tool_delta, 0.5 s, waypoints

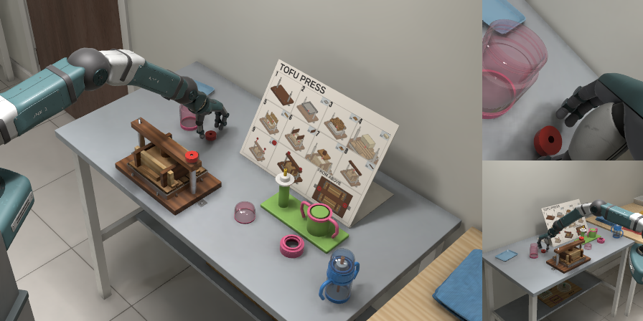R -82 1301 1679, -1 100 0, 68 0 73, 52, tips 15 13 124, 21 80 125, 4 80 125. Base. Camera 2137, 1 65 76, 100 -1 0

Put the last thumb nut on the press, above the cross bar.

R500500517500500500483t500508500i500492500m500490500 B500500500
